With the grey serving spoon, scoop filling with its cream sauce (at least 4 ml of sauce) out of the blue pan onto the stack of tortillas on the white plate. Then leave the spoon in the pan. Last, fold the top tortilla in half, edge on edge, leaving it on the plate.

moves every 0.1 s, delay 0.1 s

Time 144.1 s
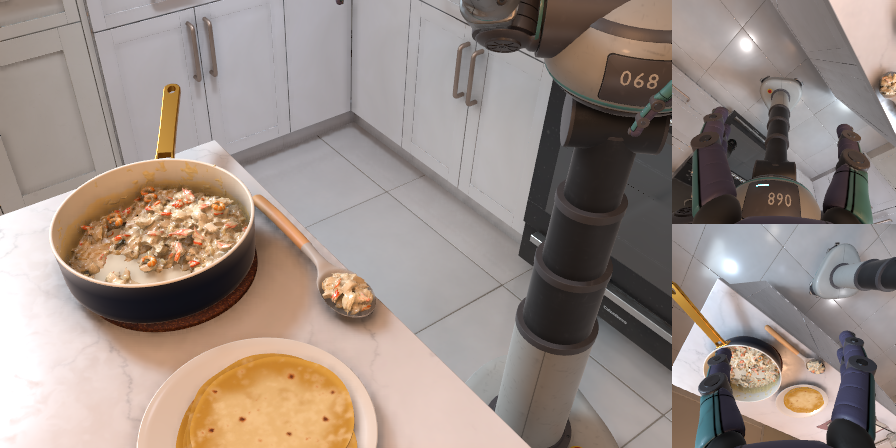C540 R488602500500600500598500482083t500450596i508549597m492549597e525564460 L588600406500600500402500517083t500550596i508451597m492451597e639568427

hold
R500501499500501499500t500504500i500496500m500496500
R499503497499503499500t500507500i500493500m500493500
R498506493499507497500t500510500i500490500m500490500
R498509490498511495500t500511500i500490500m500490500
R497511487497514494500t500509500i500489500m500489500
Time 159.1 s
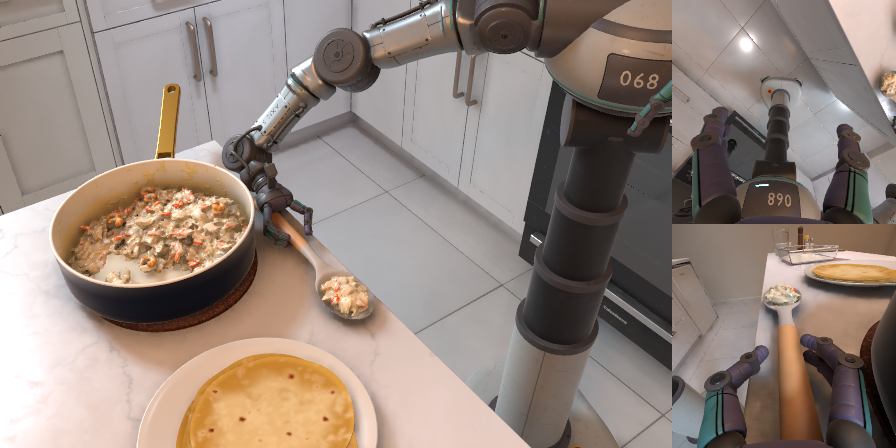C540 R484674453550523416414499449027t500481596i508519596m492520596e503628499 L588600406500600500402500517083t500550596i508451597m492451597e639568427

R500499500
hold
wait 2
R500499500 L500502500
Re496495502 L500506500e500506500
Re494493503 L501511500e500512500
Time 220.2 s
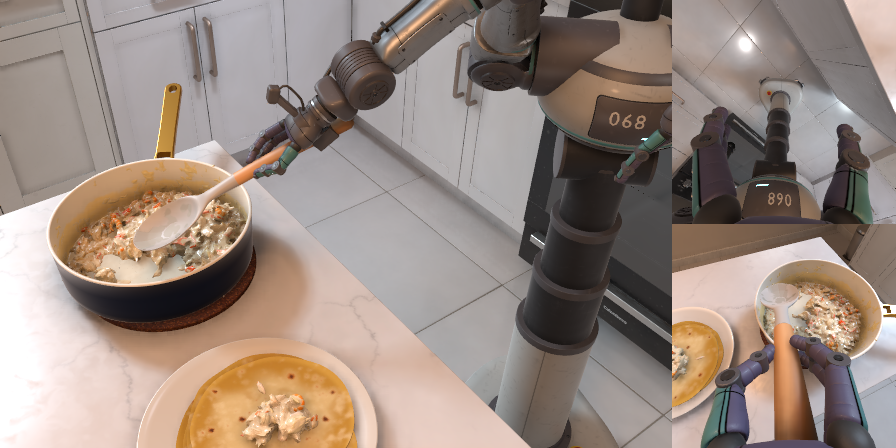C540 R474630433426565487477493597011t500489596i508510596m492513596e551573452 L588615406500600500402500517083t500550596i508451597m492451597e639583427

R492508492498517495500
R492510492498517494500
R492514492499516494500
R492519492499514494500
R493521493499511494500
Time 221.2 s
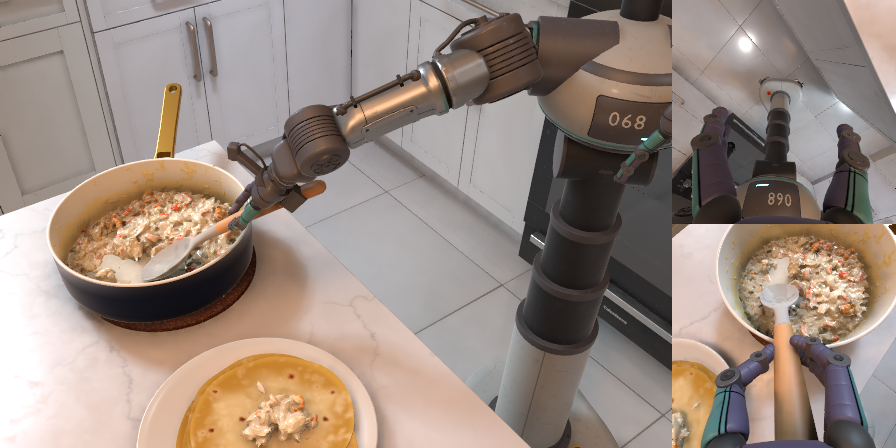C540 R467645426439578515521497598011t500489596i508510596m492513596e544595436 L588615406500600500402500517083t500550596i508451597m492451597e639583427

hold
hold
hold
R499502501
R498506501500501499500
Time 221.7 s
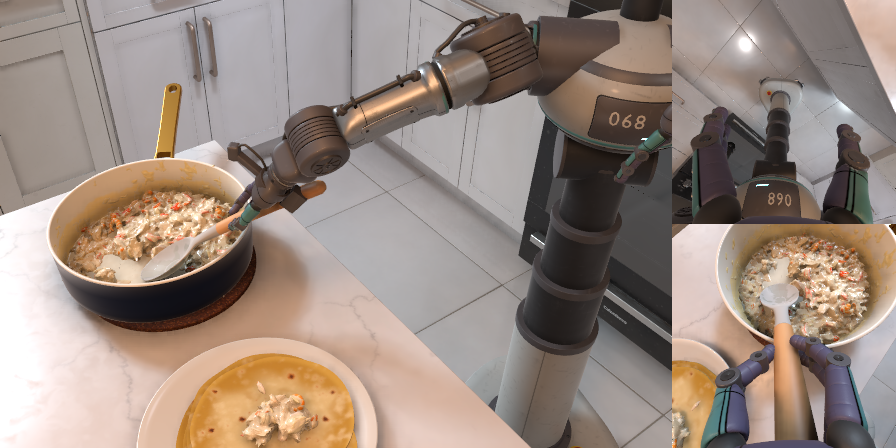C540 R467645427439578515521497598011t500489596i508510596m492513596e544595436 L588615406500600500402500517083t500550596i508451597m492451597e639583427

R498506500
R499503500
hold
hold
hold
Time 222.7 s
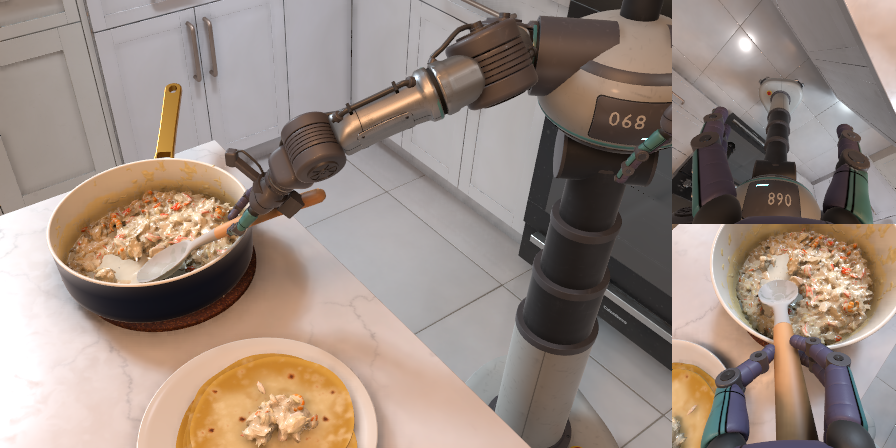C540 R467647427440578516522497598011t500489596i508510596m492513596e543596436 L588615406500600500402500517083t500550596i508451597m492451597e639583427

hold
hold
hold
hold
hold
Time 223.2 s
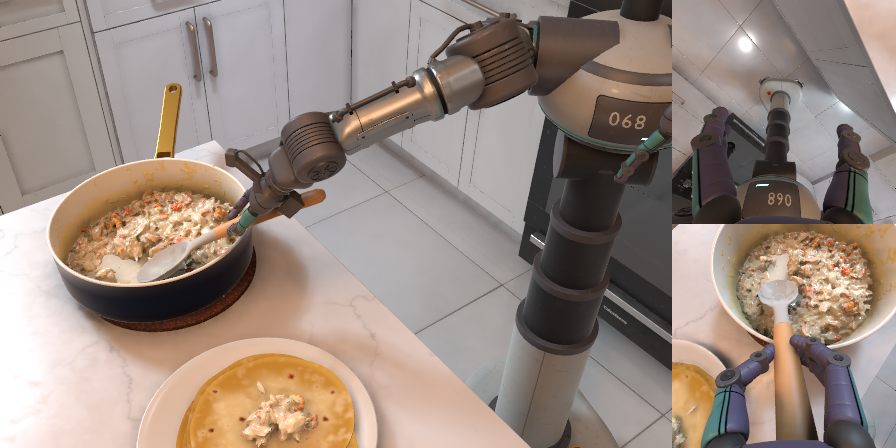C540 R467647427440578516522497598011t500489596i508510596m492513596e543596436 L588615406500600500402500517083t500550596i508451597m492451597e639583427

R499500501
R496500501
R493500502500501500500
R491500502
R489501502500501501500
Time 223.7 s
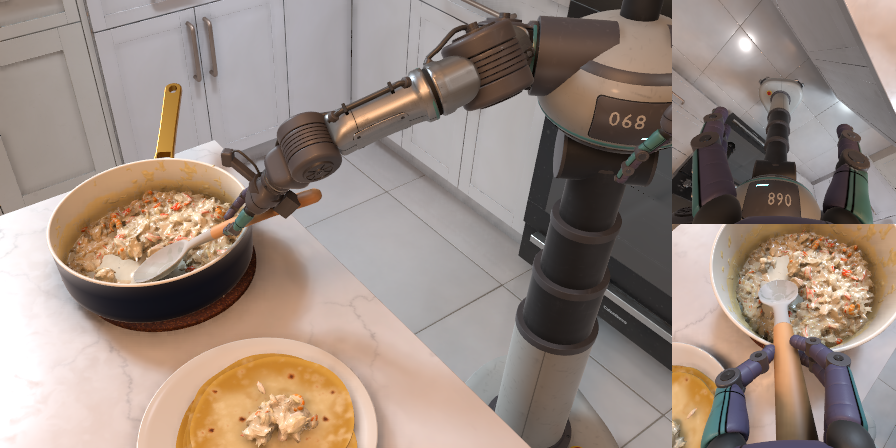C540 R465647427440578516522497597011t500489596i508510596m492513596e541597436 L588615406500600500402500517083t500550596i508451597m492451597e639583427

R488503503500501502500
R489504503500502502500
R491504503500502503500
R494503502
R496502501501500502500
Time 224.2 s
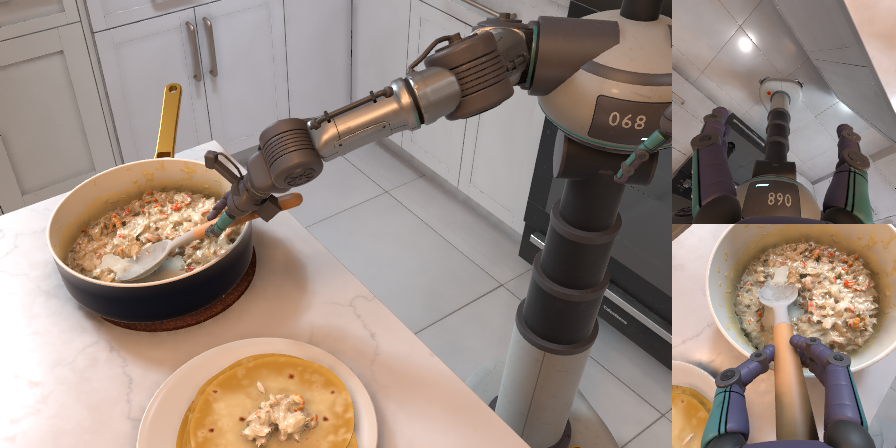C540 R459649428438576518525498597011t500489596i508510596m492513596e537601436 L588615406500600500402500517083t500550596i508451597m492451597e639583427

R498501501
hold
hold
hold
hold
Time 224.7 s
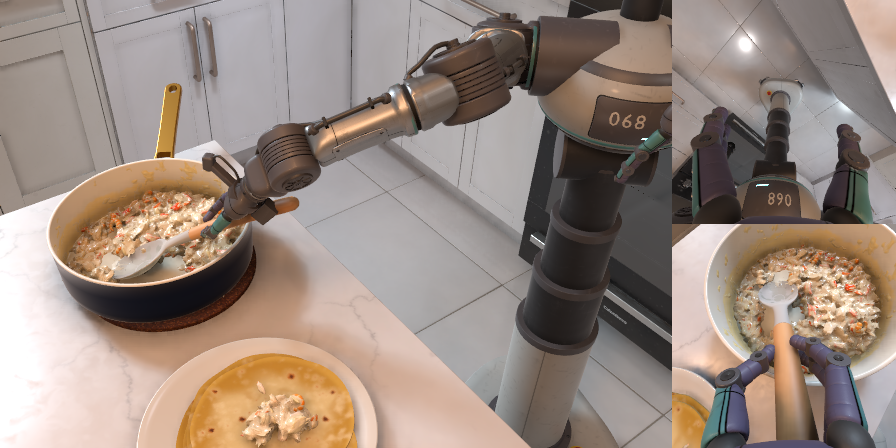C540 R458650428436575518525498597011t500489596i508510596m492513596e536602436 L588615406500600500402500517083t500550596i508451597m492451597e639583427

hold
hold
hold
hold
hold
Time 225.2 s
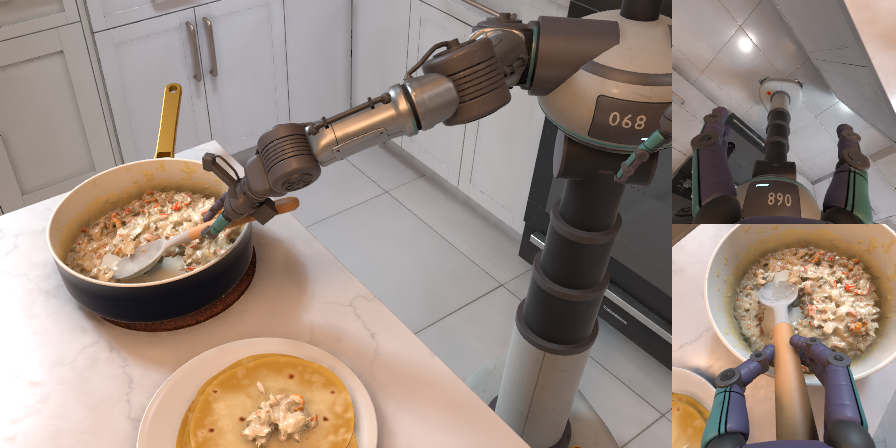C540 R458650428436575518525498597011t500489596i508510596m492513596e536602436 L588615406500600500402500517083t500550596i508451597m492451597e639583427

hold
hold
hold
hold
hold
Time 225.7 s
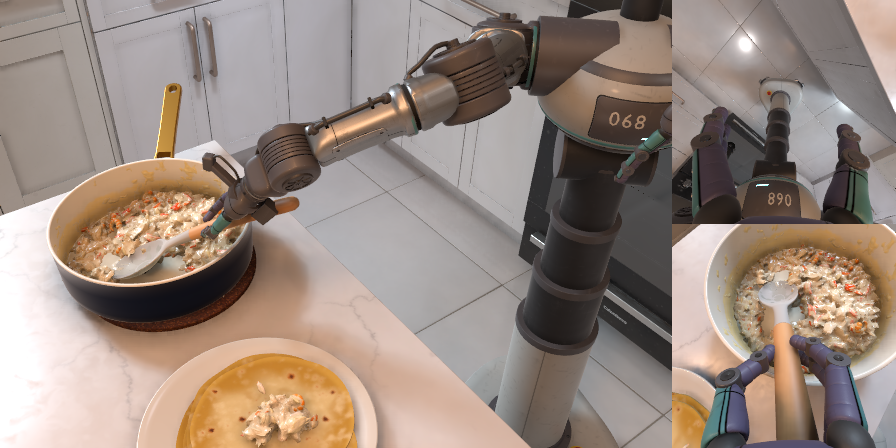C540 R458650428436575518525498597011t500489596i508510596m492513596e536602436 L588615406500600500402500517083t500550596i508451597m492451597e639583427

hold
hold
hold
hold
hold
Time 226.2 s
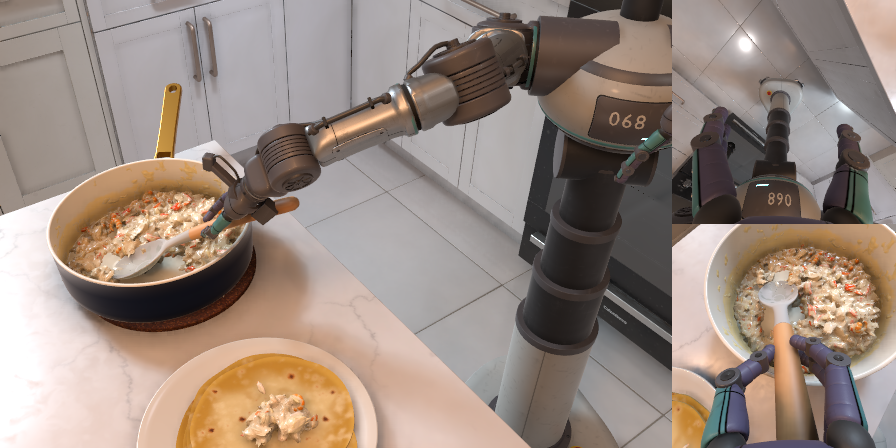C540 R458650428436575518525498597011t500489596i508510596m492513596e536602436 L588615406500600500402500517083t500550596i508451597m492451597e639583427

hold
hold
hold
hold
hold
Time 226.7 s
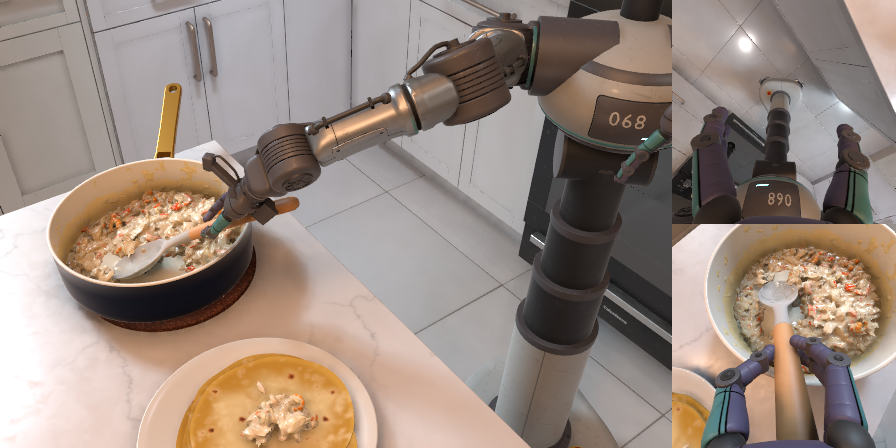C540 R458650428436575518525498597011t500489596i508510596m492513596e536602436 L588615406500600500402500517083t500550596i508451597m492451597e639583427

hold
hold
hold
hold
hold
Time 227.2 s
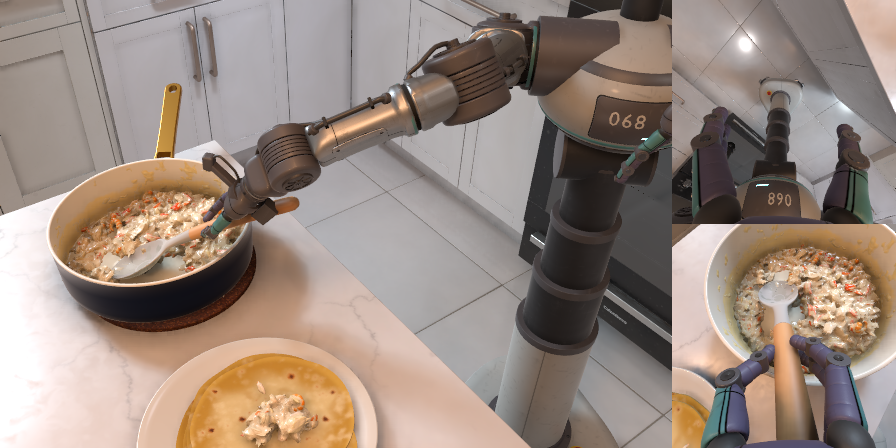C540 R458650428436575518525498597011t500489596i508510596m492513596e536602436 L588615406500600500402500517083t500550596i508451597m492451597e639583427

hold
hold
hold
hold
hold
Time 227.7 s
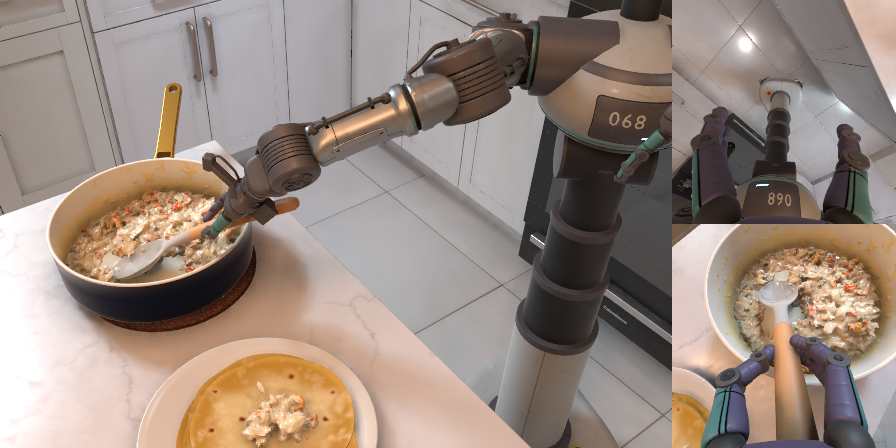C540 R458650428436575518525498597011t500489596i508510596m492513596e536602436 L588615406500600500402500517083t500550596i508451597m492451597e639583427

hold
hold
hold
hold
hold
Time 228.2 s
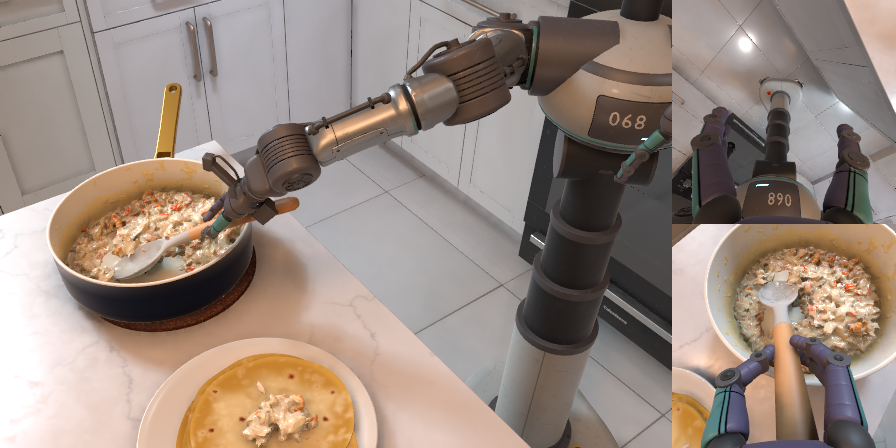C540 R458650428436575518525498597011t500489596i508510596m492513596e536602436 L588615406500600500402500517083t500550596i508451597m492451597e639583427

hold
hold
hold
hold
hold
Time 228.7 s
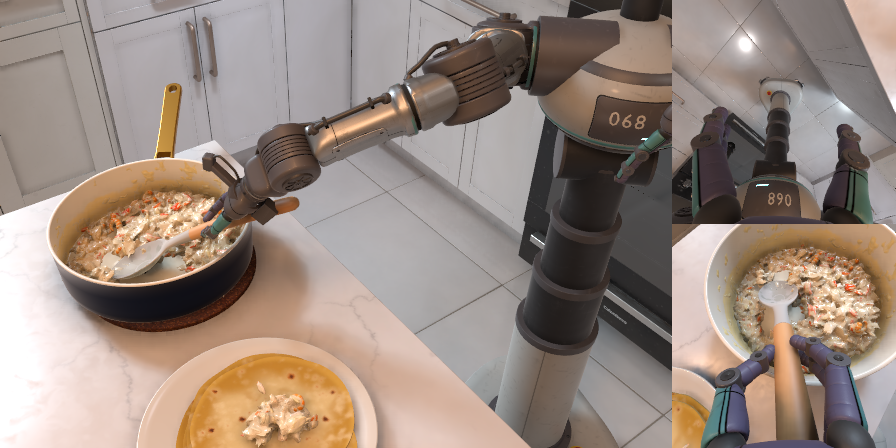C540 R458650428436575518525498597011t500489596i508510596m492513596e536602436 L588615406500600500402500517083t500550596i508451597m492451597e639583427

hold
hold
hold
Re503508496
Re505516493
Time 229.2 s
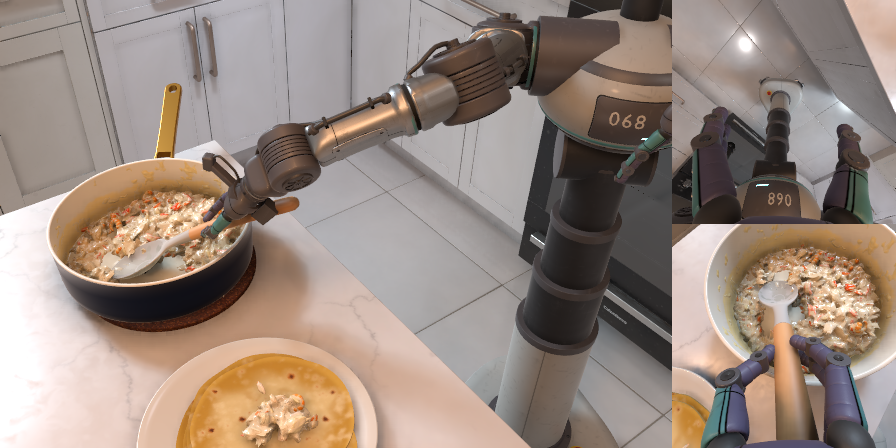C540 R458650428436575518525498597011t500489596i508510596m492513596e536602436 L588615406500600500402500517083t500550596i508451597m492451597e639583427

R500500500e505519493
Re504520494
Re504520495
R500499500e503517497
R501496501e503505499
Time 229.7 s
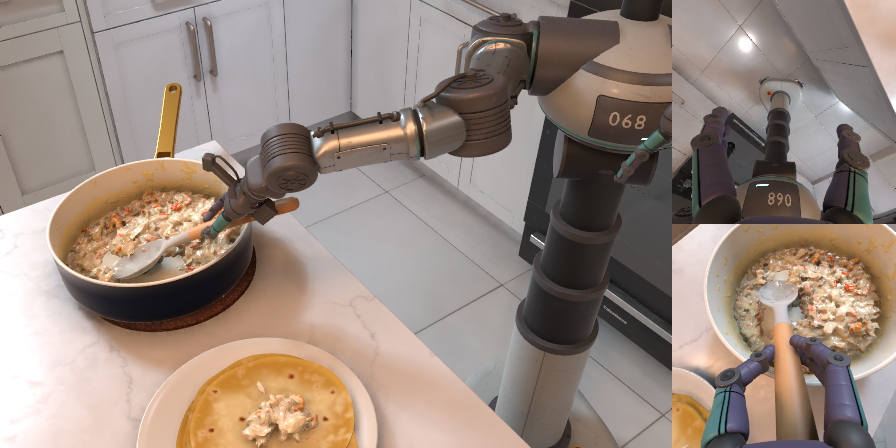C540 R458650429436575518525498597011t500489596i508510596m492513596e539612433 L588615406500600500402500517083t500550596i508451597m492451597e639583427

R502491503499498500500e504493500
R502485504500496500500
R502481506500494500500
R501483508500491500500
R500488511500489500500
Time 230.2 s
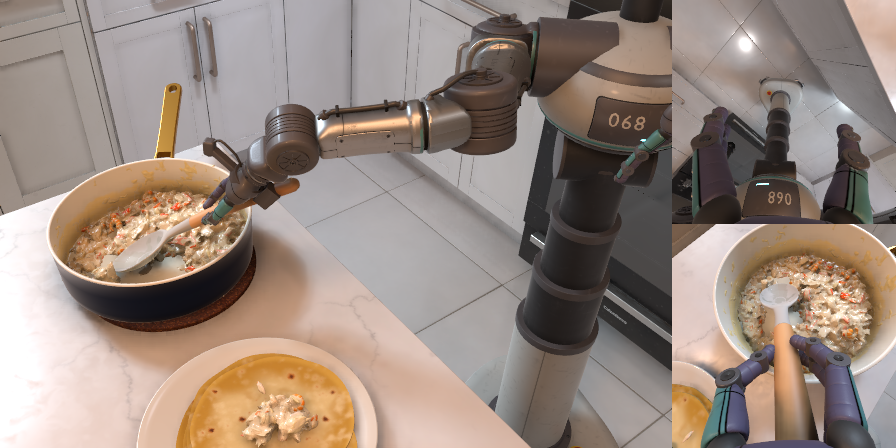C540 R458644430435575514519498598011t500489596i508510596m492513596e541609433 L588615406500600500402500517083t500550596i508451597m492451597e639583427

R498492514500486499500
R496496515501483499500
R496498516501482500500
R496499516500482500500e486469521
R496499516500482499500
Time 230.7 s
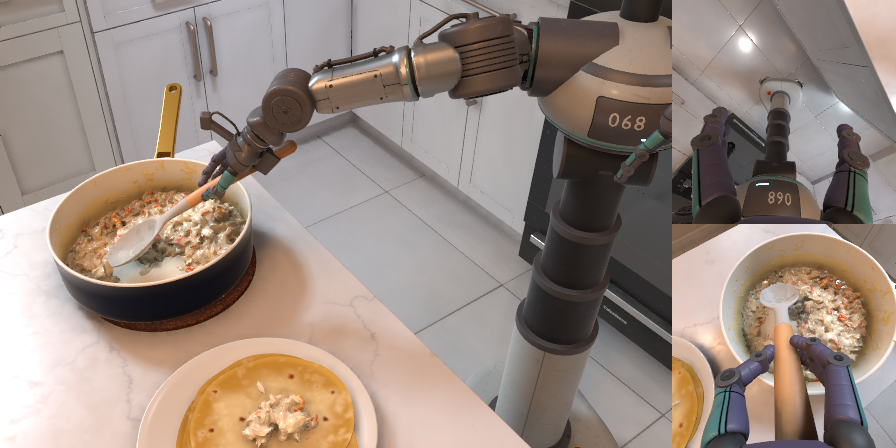C540 R457640437434575496492498600011t500489596i508510596m492513596e539593439 L588615406500600500402500517083t500550596i508451597m492451597e639583427

R496499516501482499500
R496499516501481500500
R496498516501481500500
R496498516501482500500
R496498515501482500500e484493524
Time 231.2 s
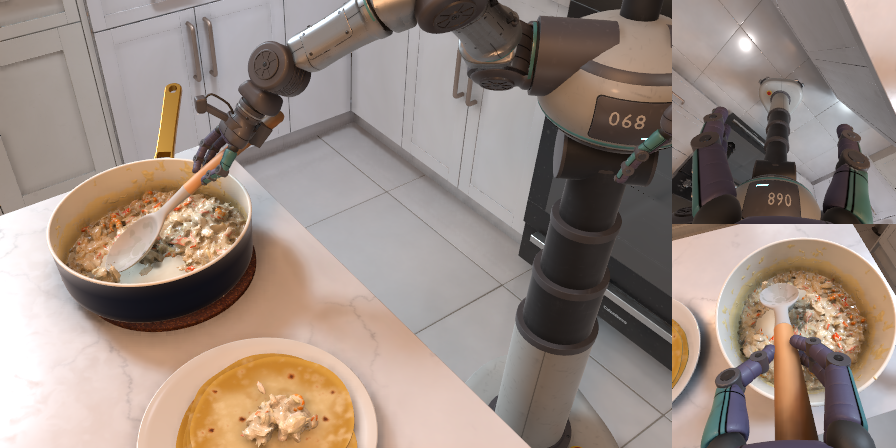C540 R455640445440576475459498591011t500489596i508510596m492513596e529580455 L588615406500600500402500517083t500550596i508451597m492451597e639583427

R496499515500481500500e486499518
R495498516500481500500e486501518
R495498516501482500500
R496498516501482499500
R496499515500482499500
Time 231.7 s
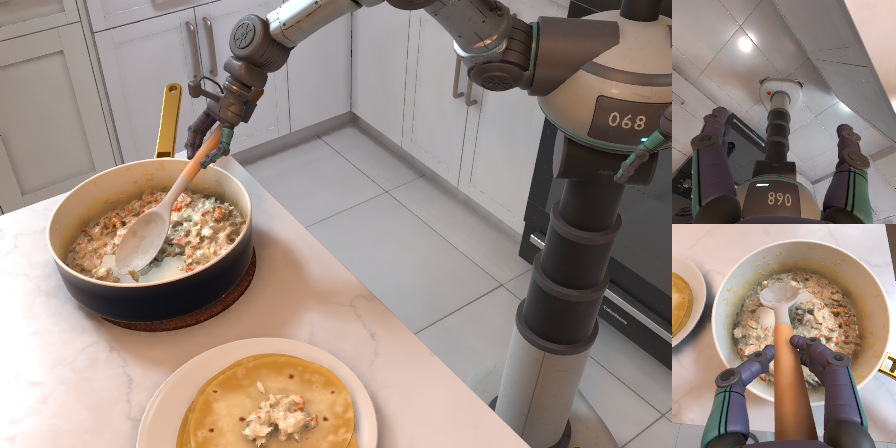C540 R452639453452576457430497572011t500489596i508510596m492513596e521578467 L588615406500600500402500517083t500550596i508451597m492451597e639583427

R495499515500482500500
R495499515501483500500
R494502514501483499500
R492506512501484499500
R490511510501486500500
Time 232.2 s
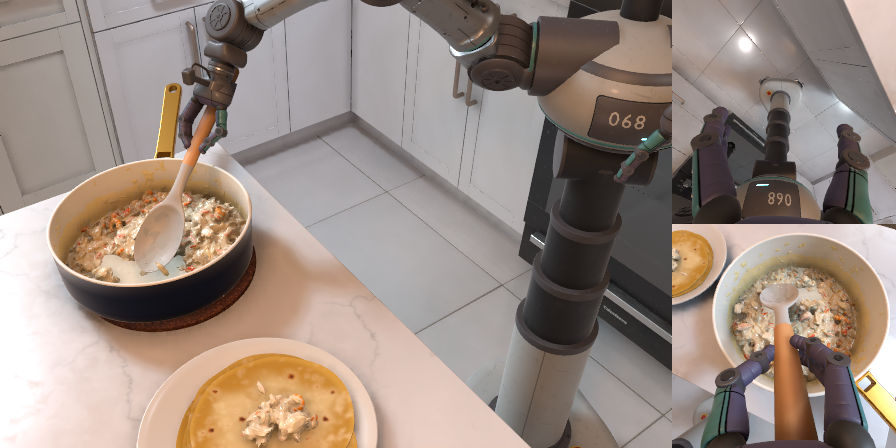C540 R450640461470577444410498544011t500489596i508510596m492513596e512582477 L588615406500600500402500517083t500550596i508451597m492451597e639583427

R490513506501489500500
R492513503501492500500
R496511501500496500500
R499509499499499500500m500477488
R500508498498500500500
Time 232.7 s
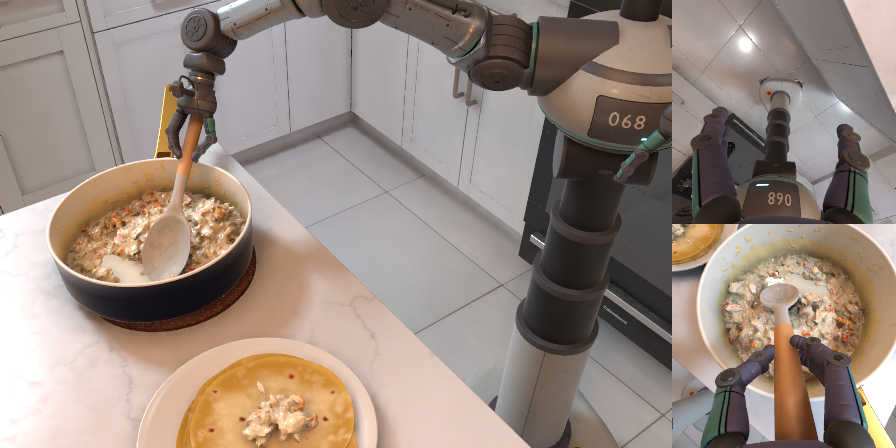C540 R446646464481578441404497527011t500489596i508510596m492513596e505592482 L588615406500600500402500517083t500550596i508451597m492451597e639583427

R500506497497500501500
R500505497497500501500
R500503498497500500500
R500501499
hold
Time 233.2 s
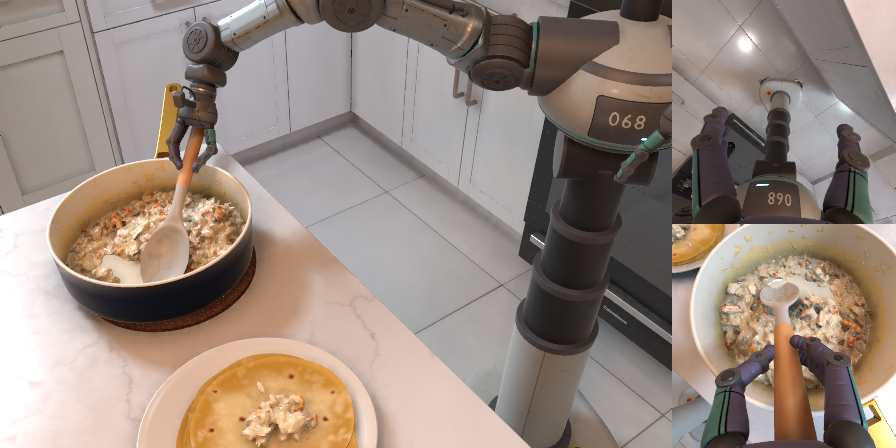C540 R445650463481575437404498527011t500489596i508510596m492512596e504594483 L588615406500600500402500517083t500550596i508451597m492451597e639583427

hold
hold
hold
hold
hold
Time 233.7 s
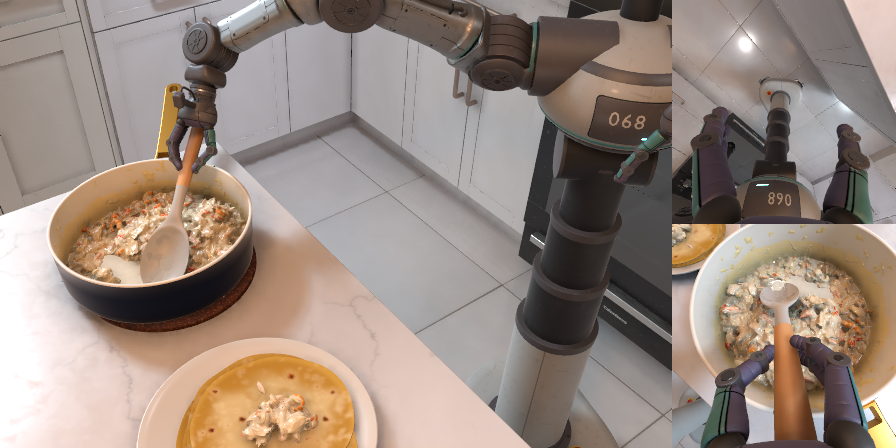C540 R445650462481575437404498527011t500489596i508510596m492512596e504594484 L588615406500600500402500517083t500550596i508451597m492451597e639583427

hold
hold
hold
hold
hold
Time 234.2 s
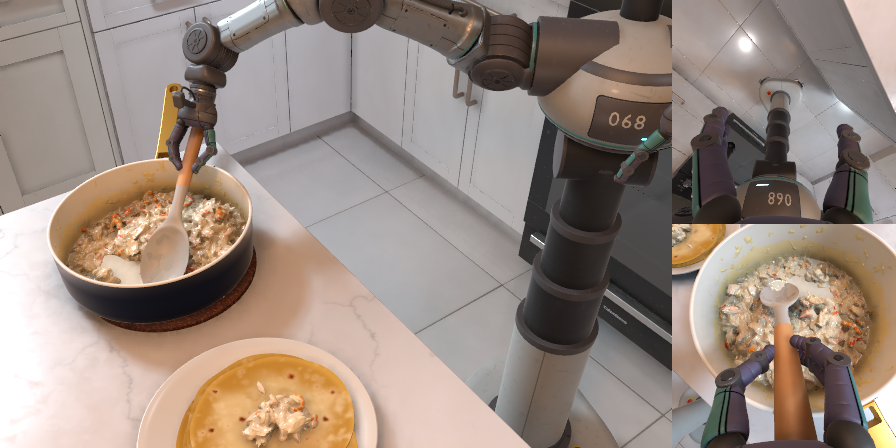C540 R445650462481575437404498527011t500489596i508510596m492512596e504594484 L588615406500600500402500517083t500550596i508451597m492451597e639583427

hold
R501501501
R501502501498500501500
R501504502496500501500e498503501
R501506504496500501500e497505501
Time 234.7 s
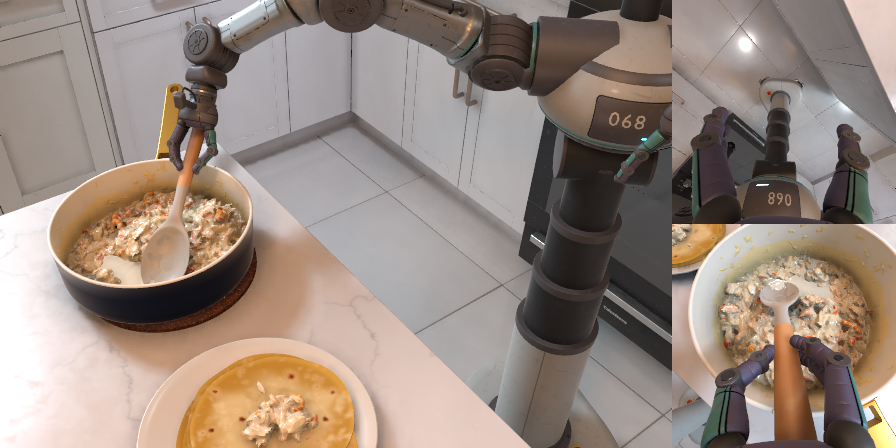C540 R446650463481574436404498527011t500489596i508510596m492512596e504594484 L588615406500600500402500517083t500550596i508451597m492451597e639583427

R501508505495500501500e497506504
R501508505494500501500e496507506
R501507505494500501500e497507505
R501507504495500501500e497507504
R501505503496500501500e497506502
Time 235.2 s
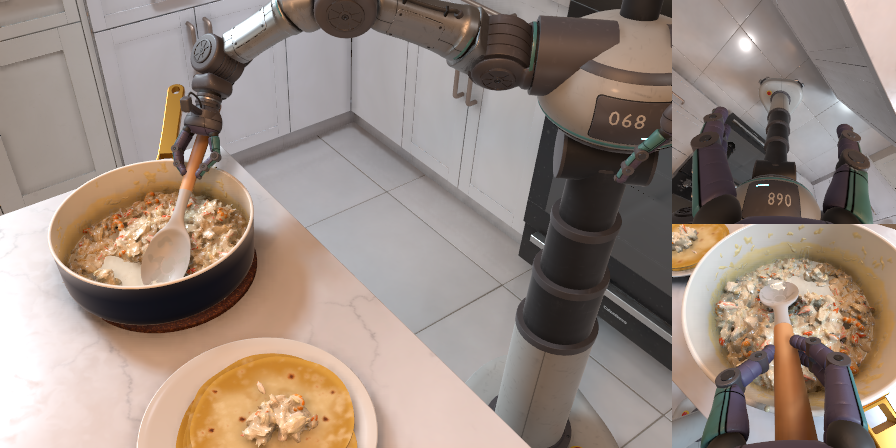C540 R446654465479567429404499527011t500489596i508510596m492512596e502597486 L588615406500600500402500517083t500550596i508451597m492451597e639583427

R501503502e498504500
Re499502499
hold
hold
hold
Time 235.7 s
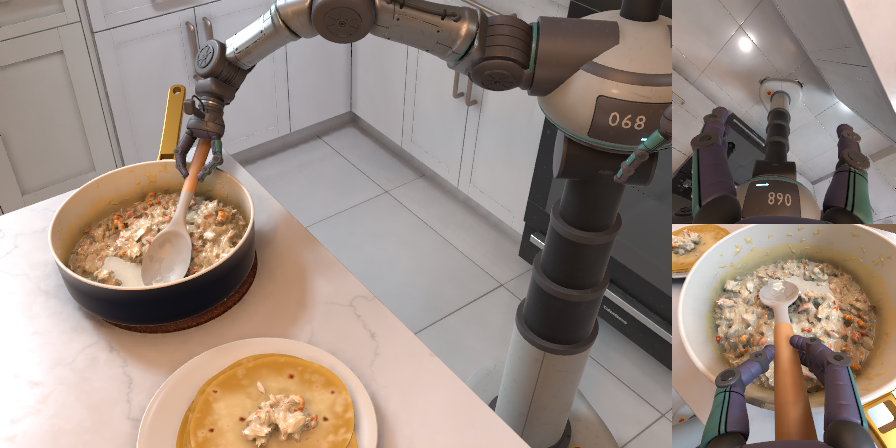C540 R446656466479564426404499527011t500489596i508510596m492512596e501599486 L588615406500600500402500517083t500550596i508451597m492451597e639583427

hold
hold
hold
hold
hold
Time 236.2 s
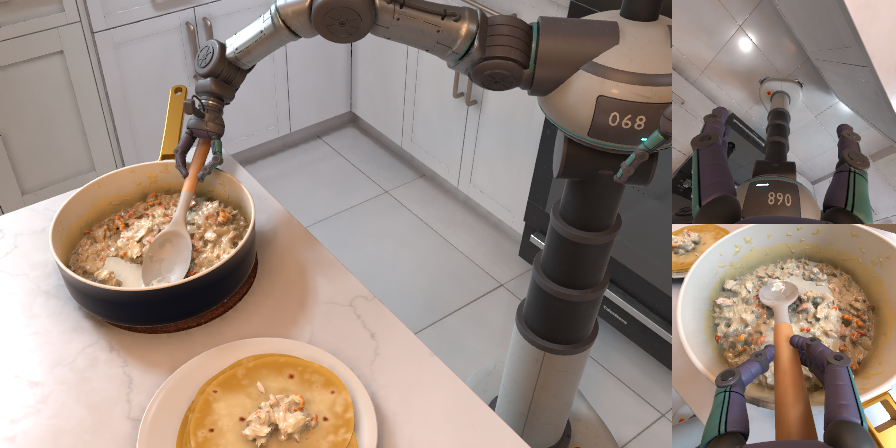C540 R446656466479564426404499527011t500489596i508510596m492512596e501599486 L588615406500600500402500517083t500550596i508451597m492451597e639583427

hold
hold
hold
hold
hold
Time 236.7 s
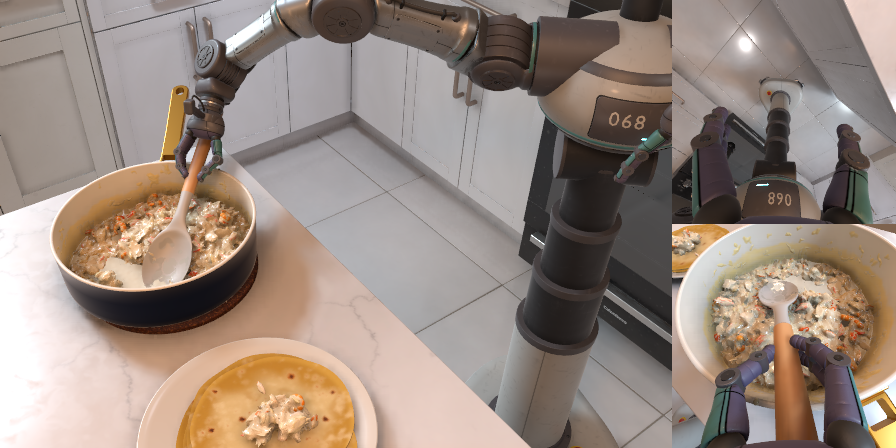C540 R446656466479564426404499527011t500489596i508510596m492512596e501599486 L588615406500600500402500517083t500550596i508451597m492451597e639583427

hold
hold
hold
hold
hold
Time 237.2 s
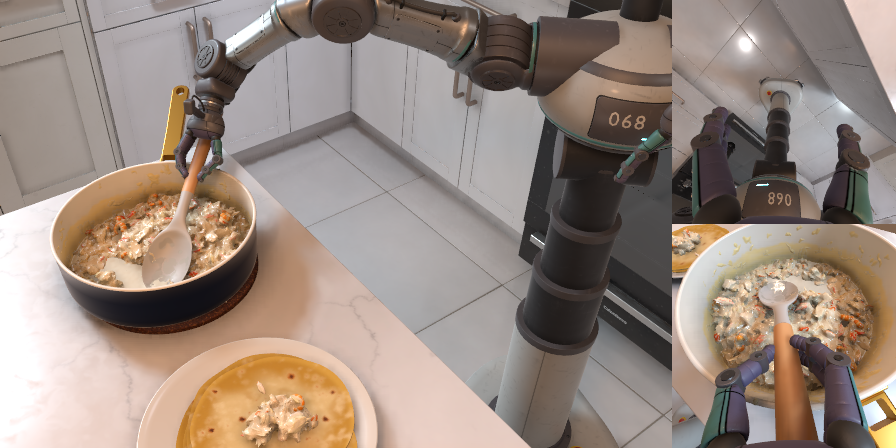C540 R446656466479564426404499527011t500489596i508510596m492512596e501599486 L588615406500600500402500517083t500550596i508451597m492451597e639583427

hold
hold
hold
hold
hold
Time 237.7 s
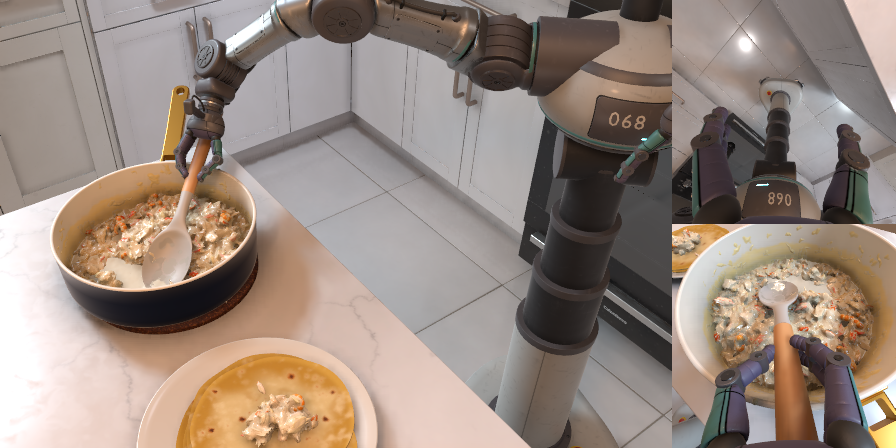C540 R446656466479564426404499527011t500489596i508510596m492512596e501599486 L588615406500600500402500517083t500550596i508451597m492451597e639583427

hold
hold
hold
hold
hold
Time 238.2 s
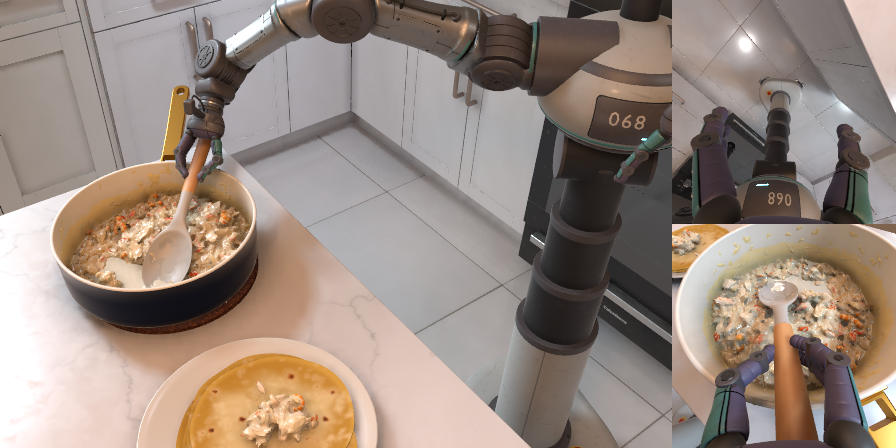C540 R446656466479564426404499527011t500489596i508510596m492513596e501599486 L588615406500600500402500517083t500550596i508451597m492451597e639583427

hold
hold
hold
hold
hold
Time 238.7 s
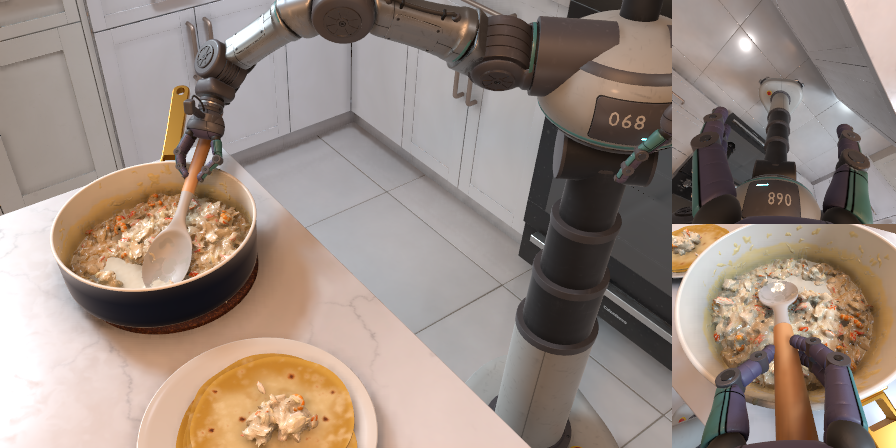C540 R446656466479564426404499527011t500489596i508510596m492513596e501599486 L588615406500600500402500517083t500550596i508451597m492451597e639583427

hold
hold
hold
hold
hold
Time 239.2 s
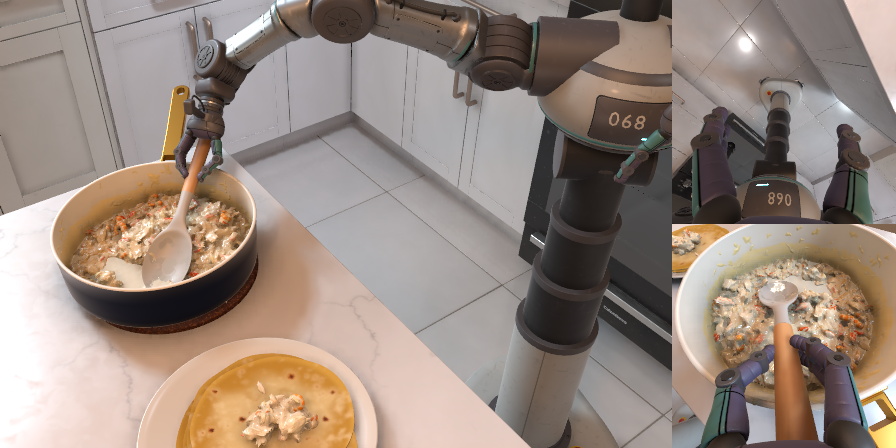C540 R446656466479564426404499527011t500489596i508510596m492513596e501599486 L588615406500600500402500517083t500550596i508451597m492451597e639583427

hold
hold
hold
hold
hold
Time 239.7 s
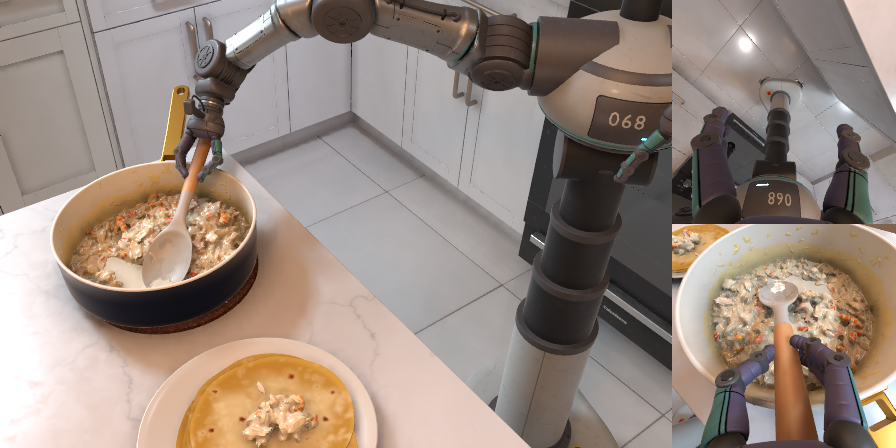C540 R446656466479564426404499527011t500489596i508510596m492513596e501599486 L588615406500600500402500517083t500550596i508451597m492451597e639583427

hold
hold
R500500502497500500500
R501500504494500501500
R502499506490500502500e497507505
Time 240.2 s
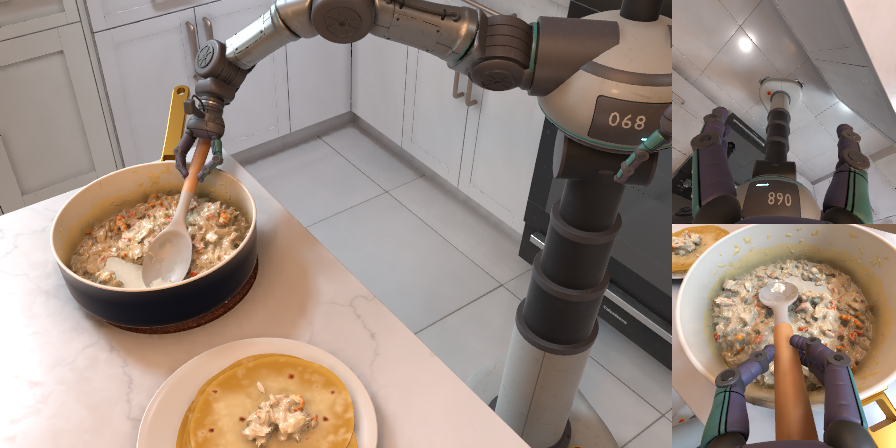C540 R446656466479563425404500527011t500489596i508510596m492512596e501599487 L588615406500600500402500517083t500550596i508451597m492451597e639583427

R502498508486500503500e496511505
R502498507484500503500e496513507
R503497505483500503500e496513507
R504492501483500503500e498508504
R505488498484500503500
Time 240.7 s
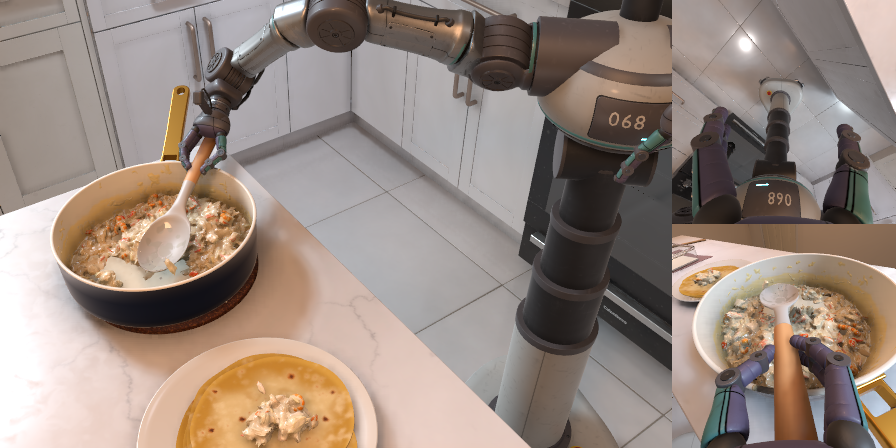C540 R447655469477540412404502527011t500489596i508510596m492512596e499605490 L588615406500600500402500517083t500550596i508451597m492451597e639583427

R506488497488500502500
R505490496493500502500i500478486m500477487
R503494497497500501500
R501498499499500500500
hold
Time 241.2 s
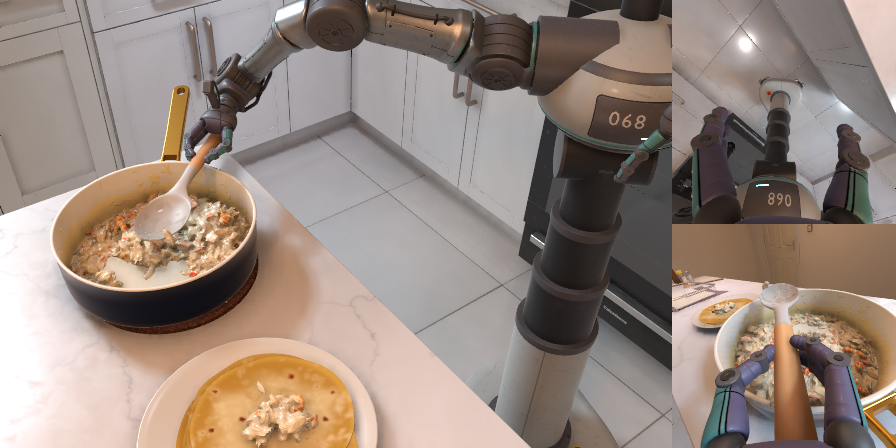C540 R449649467475522406404504526011t500489596i508510596m492512596e500604491 L588615406500600500402500517083t500550596i508451597m492451597e639583427

hold
hold
hold
hold
hold
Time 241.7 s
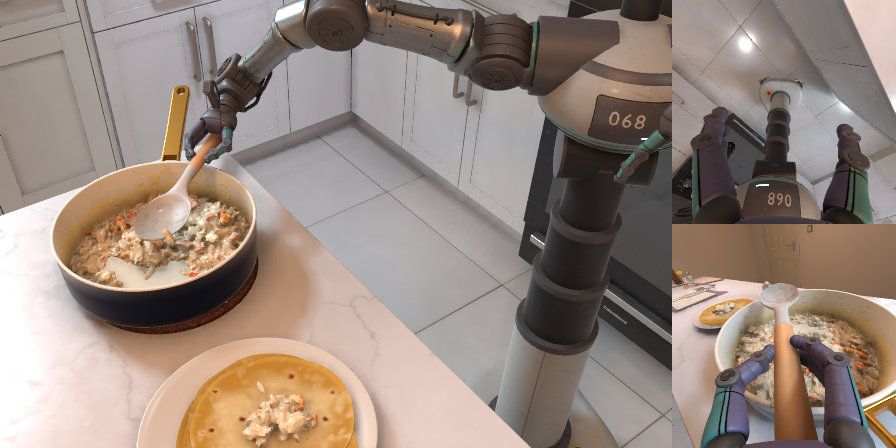C540 R449649467475522406404504526011t500489596i508510596m492512596e500604491 L588615406500600500402500517083t500550596i508451597m492451597e639583427

hold
hold
hold
hold
hold
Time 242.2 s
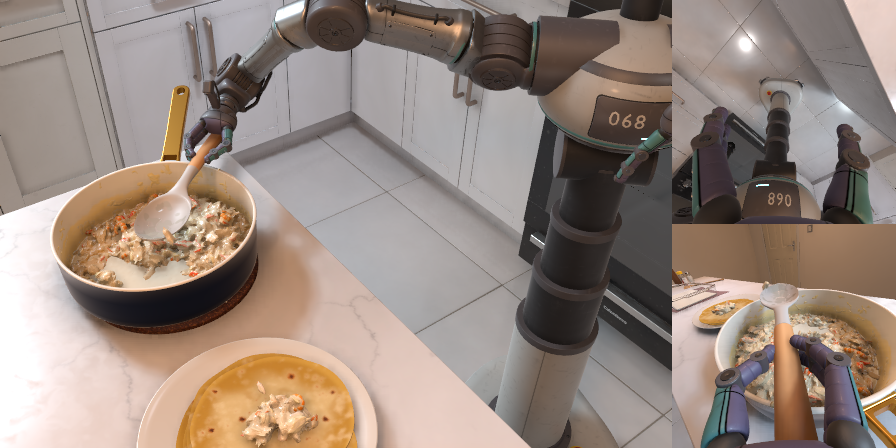C540 R449649467475522406404504526011t500489596i508510596m492512596e499604491 L588615406500600500402500517083t500550596i508451597m492451597e639583427

hold
hold
hold
hold
hold
